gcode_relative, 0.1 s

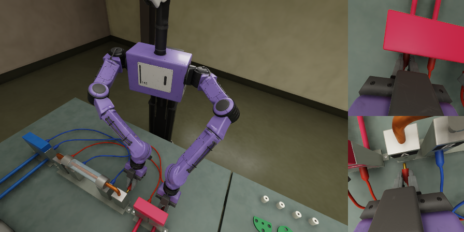R 594 53 70, 44 -9 -90, -20 -98 0, 16. L 655 232 70, 44 -9 -89, -19 -98 0, 17. Base. Camera 866 245 876, -71 -10 -70, -25 96 12

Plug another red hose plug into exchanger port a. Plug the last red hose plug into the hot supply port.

T1 G91 G1 X0.0 Y-0.5 Z0.0 A0.0 B0.0 C0.0 S0.2
T2 G91 G1 X0.0 Y0.0 Z0.0 A0.0 B0.0 C0.0 S0.2
